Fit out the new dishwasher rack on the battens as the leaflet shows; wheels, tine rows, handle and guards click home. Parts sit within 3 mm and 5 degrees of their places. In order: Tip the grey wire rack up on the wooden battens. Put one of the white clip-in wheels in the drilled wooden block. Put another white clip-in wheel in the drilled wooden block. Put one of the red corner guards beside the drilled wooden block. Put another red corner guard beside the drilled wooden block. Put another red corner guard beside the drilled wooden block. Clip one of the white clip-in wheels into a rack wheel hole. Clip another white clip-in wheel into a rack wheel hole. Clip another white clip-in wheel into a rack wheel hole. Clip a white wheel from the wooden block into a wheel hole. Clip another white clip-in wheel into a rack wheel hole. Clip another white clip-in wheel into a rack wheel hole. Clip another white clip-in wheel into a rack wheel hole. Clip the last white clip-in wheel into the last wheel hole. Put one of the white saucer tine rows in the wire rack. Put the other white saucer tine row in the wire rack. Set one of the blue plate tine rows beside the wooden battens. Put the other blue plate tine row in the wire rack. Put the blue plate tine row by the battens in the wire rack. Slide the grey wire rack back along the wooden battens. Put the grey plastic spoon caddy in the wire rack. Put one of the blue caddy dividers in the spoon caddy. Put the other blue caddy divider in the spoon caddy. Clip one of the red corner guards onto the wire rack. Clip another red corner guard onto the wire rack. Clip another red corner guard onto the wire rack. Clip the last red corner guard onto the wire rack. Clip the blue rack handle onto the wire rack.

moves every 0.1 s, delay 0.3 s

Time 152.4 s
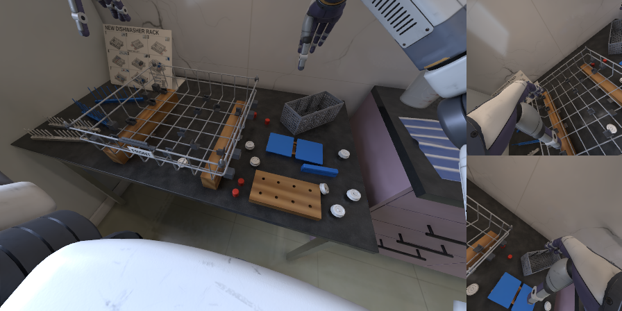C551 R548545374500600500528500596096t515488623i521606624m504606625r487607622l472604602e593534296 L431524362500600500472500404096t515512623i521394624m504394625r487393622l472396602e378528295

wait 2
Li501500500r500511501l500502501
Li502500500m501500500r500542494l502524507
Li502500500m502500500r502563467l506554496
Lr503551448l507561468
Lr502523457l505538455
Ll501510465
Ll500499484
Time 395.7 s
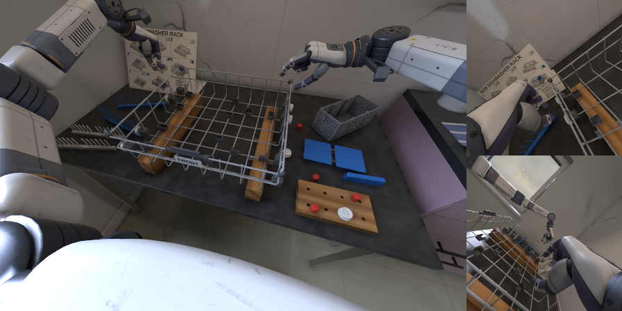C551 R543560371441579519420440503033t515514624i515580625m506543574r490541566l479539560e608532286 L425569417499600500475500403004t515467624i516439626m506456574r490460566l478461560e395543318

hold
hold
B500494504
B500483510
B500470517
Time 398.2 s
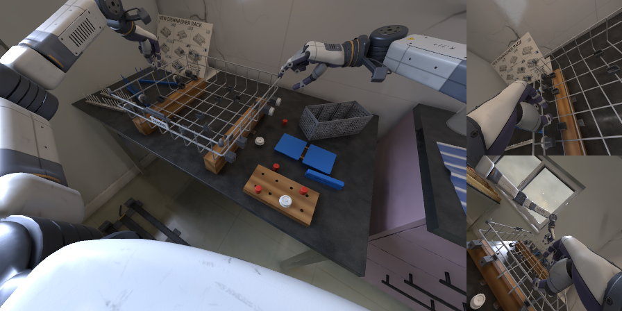C551 R542560371442579519420440501033t515514624i515580625m506543574r490541566l479539560e607532287 L424569417499600500475500403004t515467624i516439626m506456574r490460566l478461560e395543318

hold
hold
hold
R498498502502500501500
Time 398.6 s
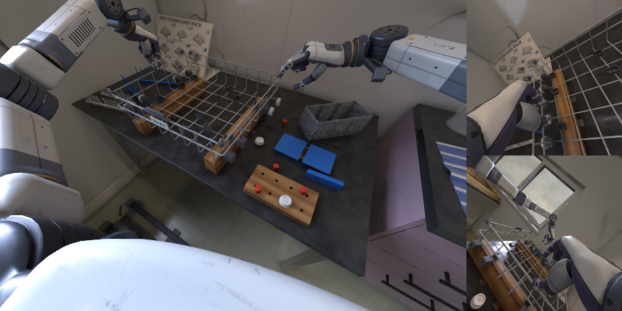C551 R543560371442579519420440501033t515514624i515580625m506543574r490541566l479539560e607532286 L424569417499600500475500403004t515467624i516439626m506456574r490460566l478461560e395543318

R494496505504501502500
R491493508506502504500
R488490510508502505500e497502503
R485487513511503507500e496500503
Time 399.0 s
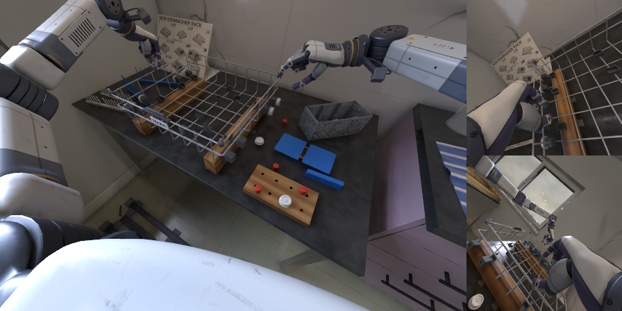C551 R542559372441578521420439500033t515514624i515580625m506543574r490541566l479539560e607532286 L424569417499600500475500403004t515467624i516439626m506456574r490460566l478461560e395543318

R482484516513505508500e495500504
R481481519514507508500e495503505
R481479521515508509500e494503505
R481478523515510509500e494506506
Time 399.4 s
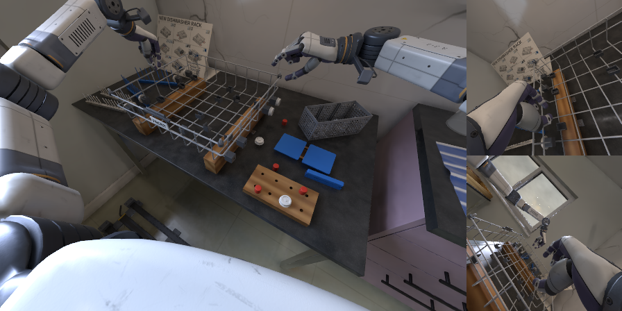C551 R536554377436569533426433495033t515514624i515580625m506543574r490541566l479539560e606533288 L424569417499600500475500403004t515467624i516439626m506456574r490460566l478461560e395543318

R482478524515512509500e493506507
R483478525515514508500e493506506
R485480526513516506500e492506506
R487483526511518505500e492507506
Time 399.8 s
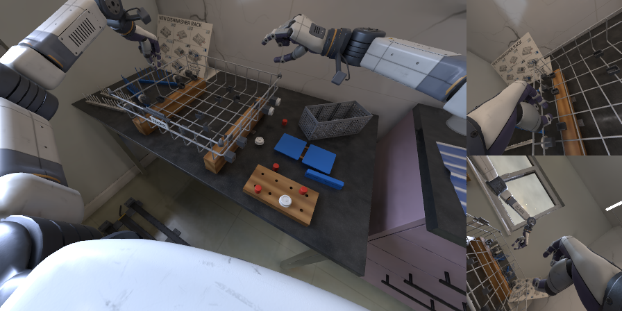C551 R528544387434551555434426489033t515514624i515580625m506543574r490541566l479539560e603534290 L424569417499600500475500403004t515467624i516439626m506456574r490460566l478461560e395543318

R488489525508519503500e491508507
R489496524505519499500e490509507
R489503521502518496500e489509508
R488509516498516494500e489509508
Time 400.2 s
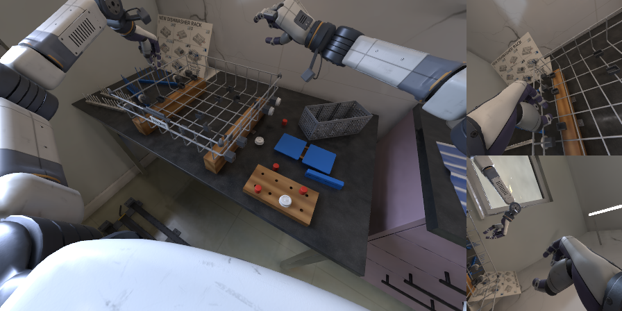C551 R522536399447534577438422491033t515514624i515580625m506543574r490541566l479539560e600537293 L424569417499600500475500403004t515467624i516439626m506456574r490460566l478461560e395543318

R485517510495514490500e489509507
R485523505492511486500
R489528501490507482500e490507506
R501529499488506477500e492503505
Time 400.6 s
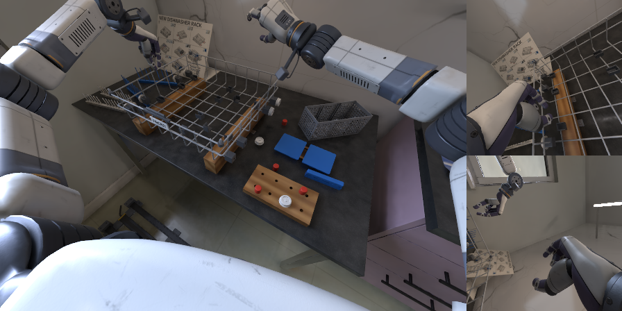C551 R518537407467535587433426505033t515514624i515580625m506543574r490541566l479539560e595540296 L424569417499600500475500403004t515467624i516439626m506456574r490460566l478461560e395543318

R510529494486503473500e496497501
R514528488485498472500e498493499
R512526480485492472500e498492500
R509522474485486473500
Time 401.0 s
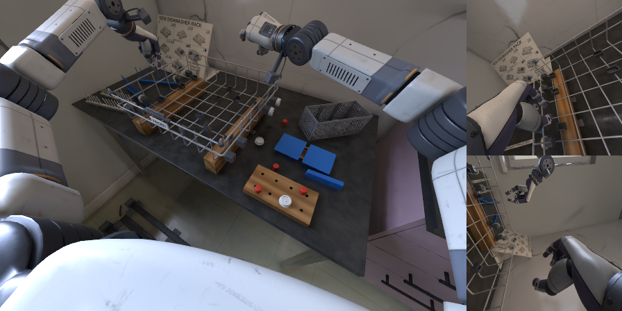C551 R516551408493556583416452525033t515514624i515580625m506543574r490541566l479539560e591542298 L424569417499600500475500403004t515467624i516439626m506456574r490460566l478461560e395543318

R507515471485482476500
R508505473487480481500
R510493479489479486500
R512485482491479490500e489498505
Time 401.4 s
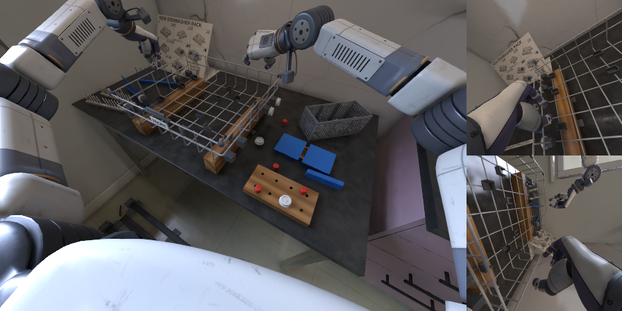C551 R521562398508572569402495517033t515514624i515580625m506543574r490541566l479539560e590539298 L424569417499600500475500403004t515467624i516439626m506456574r490460566l478461560e395543318

R510483482492477494500
R508484481493476498500
R506483480495475500500
R505483479496475502500
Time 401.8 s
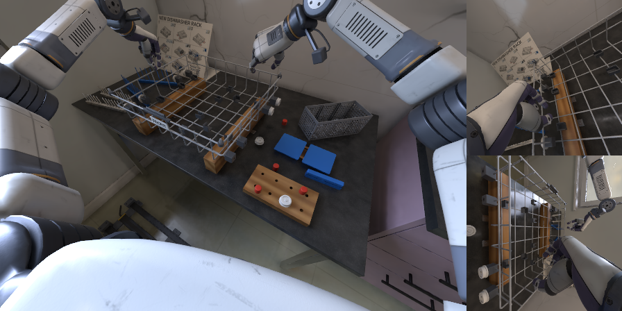C551 R525560389504579561402514489033t515514624i515580625m506543574r490541566l479539560e587537299 L424569417499600500475500403004t515467624i516439626m506456574r490460566l478461560e395543318

R505484480497476504500
R505485481498477505500
R504487482499479506500
R503488484500480507500
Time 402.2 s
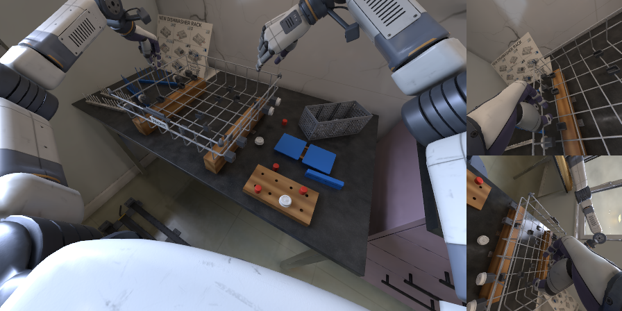C551 R527552379480584551415511448033t515514624i515580625m506543574r490541566l479539560e584536300 L424569417499600500475500403004t515467624i516439626m506456574r490460566l478461560e395543318

R504490486501483507500
R503491488501486506500
R503493491500489505500
R502495493500491504500
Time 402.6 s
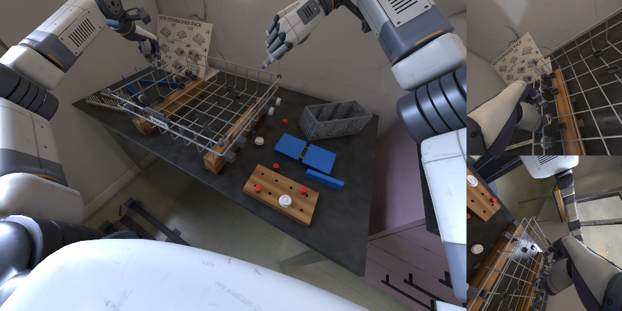C551 R527546370457581540435503424033t515514624i515580625m506543574r490541566l479539560e581535301 L424569417499600500475500403004t515467624i516439626m506456574r490460566l478461560e395543318

R501497495500495502500
R500498498500498501500
hold
R500500500
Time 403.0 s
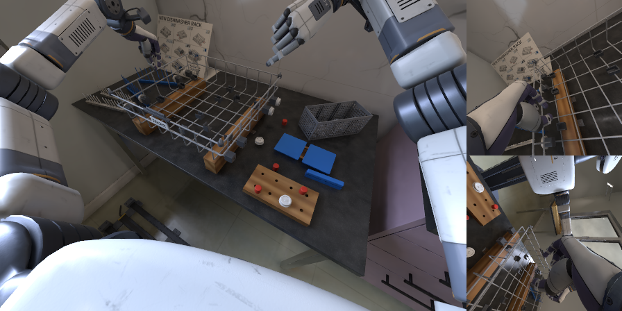C551 R528543366446577534447500415033t515514624i515580625m506543574r490541566l479539560e579535302 L424569417499600500475500403004t515467624i516439626m506456574r490460566l478461560e395543318

hold
hold
R501508500
R500517500
R500529500
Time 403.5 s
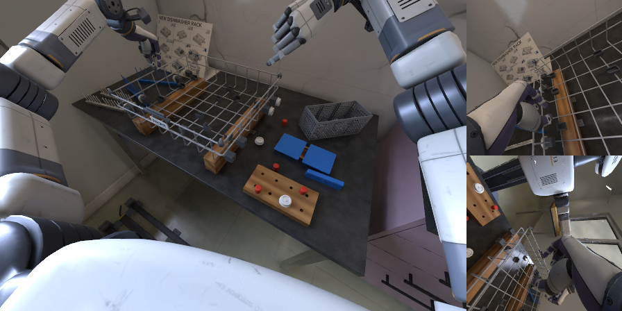C551 R528542366445577533448500415033t515514624i515580625m506543574r490541566l479539560e579535302 L424569417499600500475500403004t515467624i516439626m506456574r490460566l478461560e395543318

R500540500
R501547501
R501550501
R501551500
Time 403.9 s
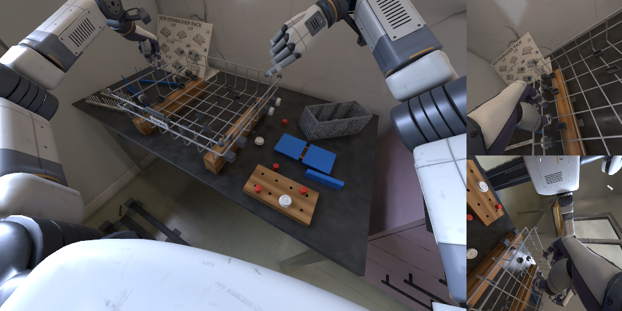C551 R528552366445577533448500415033t515514624i515580625m506543574r490541566l479539560e582541302 L424569417499600500475500403004t515467624i516439626m506456574r490460566l478461560e395543318

R500552499
R500551500e506527495
R500551500501500499500e505524495
R500549500e502523496
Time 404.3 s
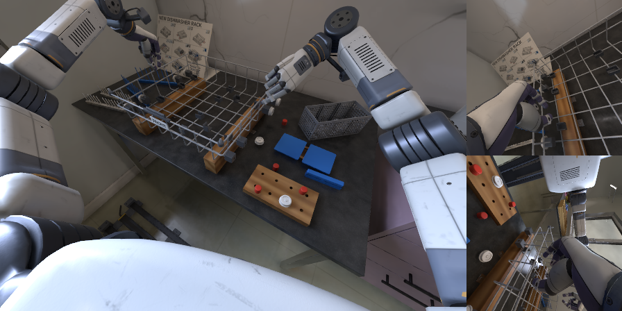C551 R528574366445577533448500415033t515514624i515580625m506543574r490541566l479539560e587555300 L424569417499600500475500403004t515467624i516439626m506456574r490460566l478461560e395543318

R501545500e499522497
R501537500e499517497
R500529500
R500519500500500500500
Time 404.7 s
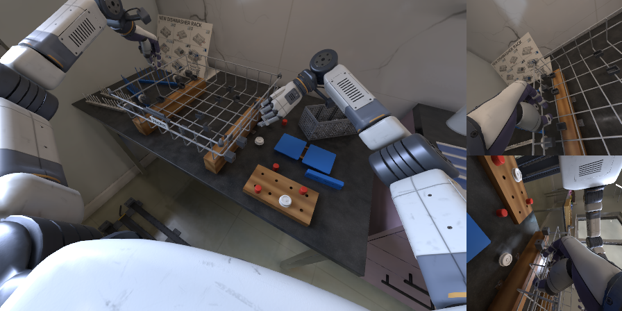C551 R528595366445577534448501415033t515514624i515580625m506543574r490541566l479539560e589567298 L424569417499600500475500403004t515467624i516439626m506456574r490460566l478461560e395543318

R500512499
R500505500
R500501500
hold
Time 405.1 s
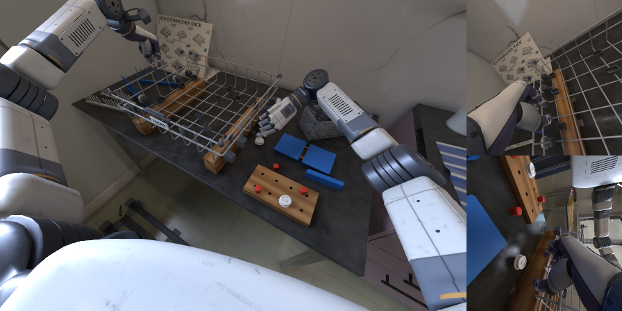C551 R528606366445577534448501415033t515514624i515580625m506543574r490541566l479539560e588573297 L424569417499600500475500403004t515467624i516439626m506456574r490460566l478461560e395543318

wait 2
R500505500
R500511500
R499518500
R499522500499500501500
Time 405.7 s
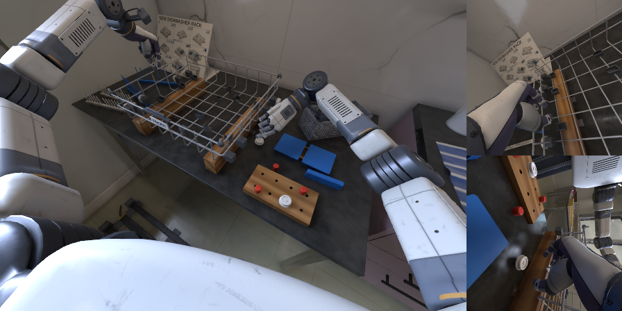C551 R528607366445577534448501415033t515514624i515580625m506543574r490541566l479539560e588574297 L424569417499600500475500403004t515467624i516439626m506456574r490460566l478461560e395543318

R499521500
R499518500
R500513500
R500509500
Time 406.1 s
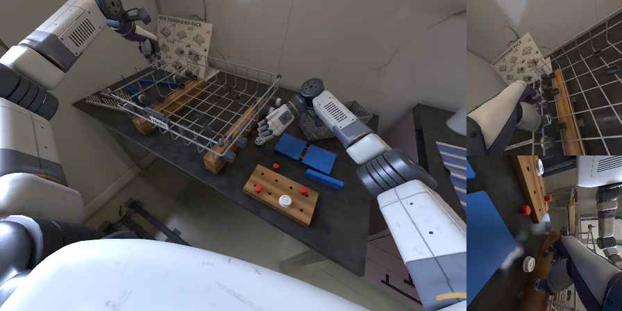C551 R528614366445577533448500415033t515514624i515580625m506543574r490541566l479539560e587577296 L424569417499600500475500403004t515467624i516439626m506456574r490460566l478461560e395543318

hold
hold
Rt500506500i500495500
hold
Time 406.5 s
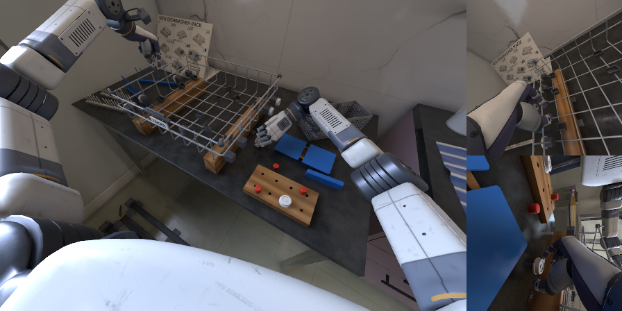C551 R528620366445577533448500415033t515514624i515580625m506543574r490541566l479539560e585579296 L424569417499600500475500403004t515467624i516439626m506456574r490460566l478461560e395543318

Ri500495500
Rt500504500i500495500
Rt500503500i500495500
Rt500503500i500495500
